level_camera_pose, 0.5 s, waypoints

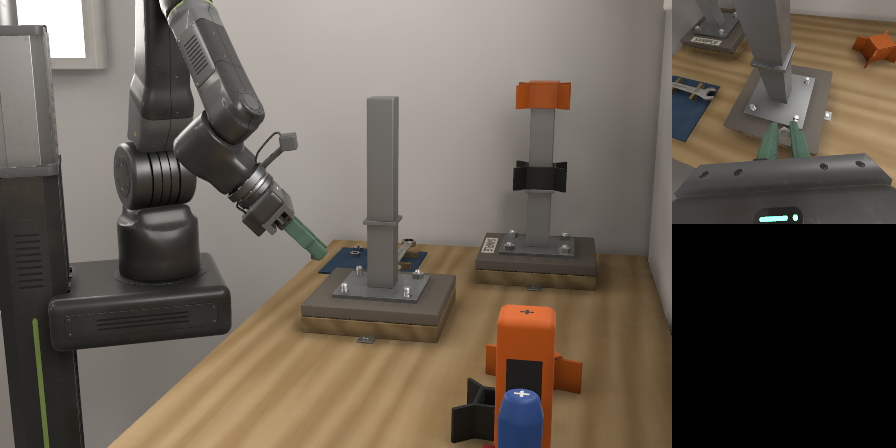R -32 326 1251, 69 72 9, 11 2 -99, 16. Camera 438, 0 23 97, 100 1 0
R492582563569572509511502401016

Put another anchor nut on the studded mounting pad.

R494584555570569519526500403000
